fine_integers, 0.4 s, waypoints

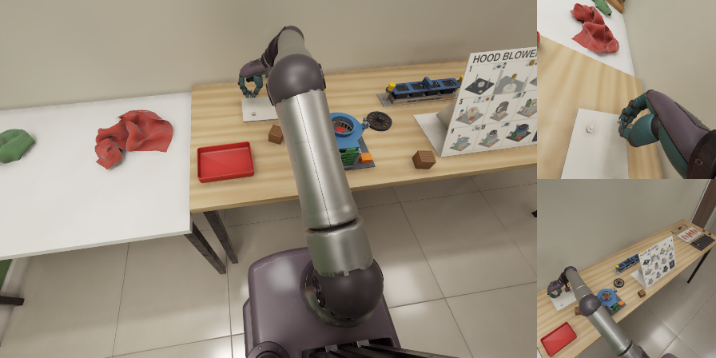R 726 118 57, 3 5 -100, 40 91 6, 6, tips 15 37 123, 23 57 125, 6 59 125, -10 42 56, -22 42 51. Base. Camera 11 146 645, 51 -7 -86, -13 -99 0
72606,11781,5698,6466,30525,936,585,1527,3713,12323,2322,5651,12485,591,5944,12470,-1021,4198,5637,-2200,4167,5091,0,0,0

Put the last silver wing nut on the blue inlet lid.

67821,8029,12717,7278,30330,903,0,1626,4786,11939,2193,5025,12266,579,5348,12232,-1056,4228,5612,-2175,4161,5060,-4,5,0
